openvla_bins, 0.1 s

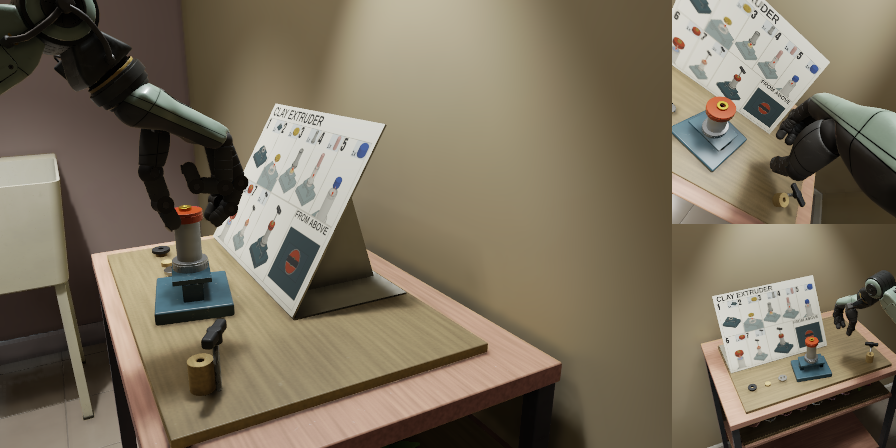R -177 -14 692, 2 96 30, 87 -16 46, 32, tips 19 30 149, 30 81 150, 8 82 150, -13 48 80. Camera 376, -1 -96 -29

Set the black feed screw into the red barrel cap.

131 135 119 128 141 132 72 128 128 128 128 128 128 128 128 128 128 128 128
